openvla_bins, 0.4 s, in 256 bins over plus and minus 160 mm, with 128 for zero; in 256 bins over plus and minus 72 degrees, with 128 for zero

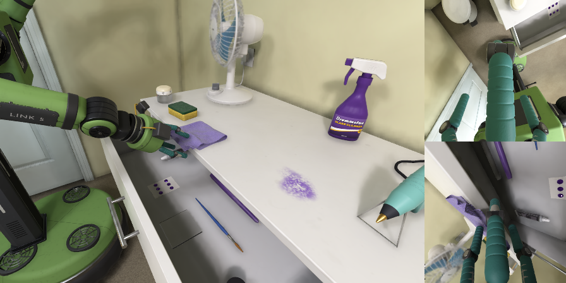R -92 12 580, 56 25 79, -47 88 5, 53. L -348 -512 730, -2 85 52, 56 44 -70, 102. Camera 515, 3 -85 -52

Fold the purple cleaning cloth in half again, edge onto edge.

128 121 121 125 130 131 56 128 128 128 128 128 128 255
